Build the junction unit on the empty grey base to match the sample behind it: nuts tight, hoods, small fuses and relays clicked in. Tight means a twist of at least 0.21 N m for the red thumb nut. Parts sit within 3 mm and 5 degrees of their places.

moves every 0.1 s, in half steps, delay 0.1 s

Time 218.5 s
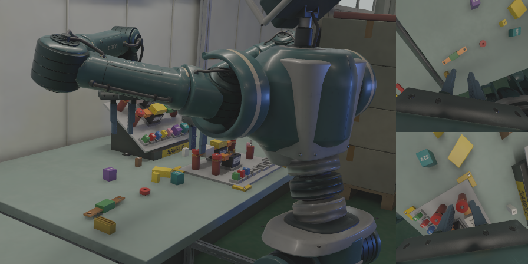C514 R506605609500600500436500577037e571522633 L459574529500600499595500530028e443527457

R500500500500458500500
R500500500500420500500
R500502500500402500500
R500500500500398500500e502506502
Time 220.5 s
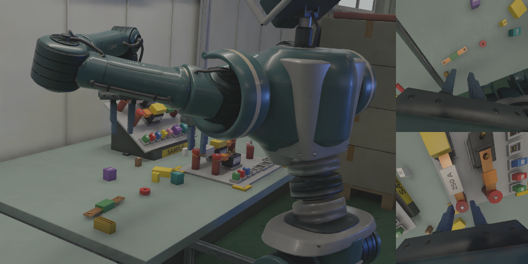C514 R506605609499600499588501453037e574530636 L459574529500600499595500530028e443527457

R500500500500396502500
R500500500500404502500
R500500500500440500500
R500500500500478500500
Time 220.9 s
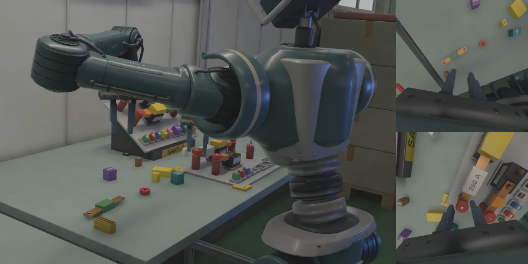C514 R506605609499600498599502512037e575532636 L459574529500600499595500530028e443527457

R500500500500496500500
R500500500500500500463
hold
hold
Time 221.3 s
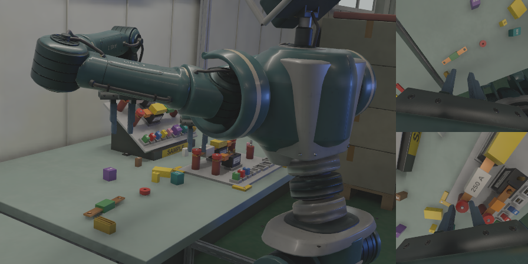C514 R506605609499600498599501517029e575532636 L459574529500600499595500530028e443527457

hold
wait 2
R498500500500544500500e496490497
R500500500500588498500
R500500500500608498500
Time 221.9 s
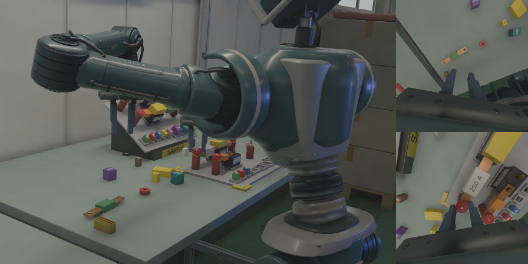C514 R506605609499600499600501496028e574531636 L460574529500600499595500530028e443527457

R500500500500610498500
R500500500498608498500
R500500500498608498500e496490497
R500500500498608498500
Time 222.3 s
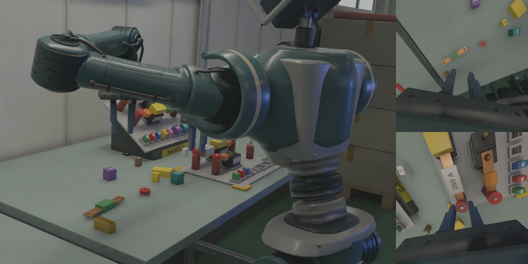C514 R506605609498600499574500432028e574531636 L459574529500600499595500530028e443527457

R500500500498606498500
R500498500498608498500
R500498500498606498500e493488495
R500498500498590498500
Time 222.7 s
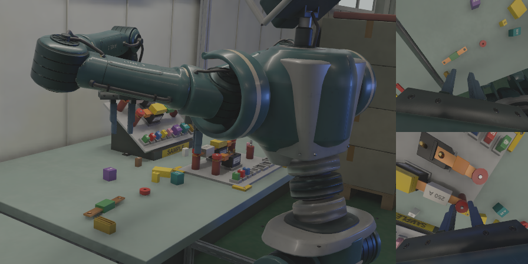C514 R506605609499600499493499400028e573528635 L459574529500600499595500530028e443527457

R500498500498572498500
R500498500498564500500
R500498500498564500500
R500500498498564500500
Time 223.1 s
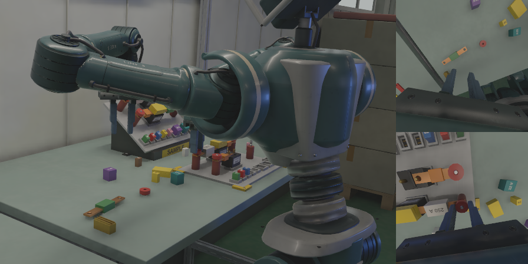C514 R506605609499600498442498418028e573527635 L459574529500600499595500530028e443527457

R500500500500560500500
R500500500500538500500
hold
hold
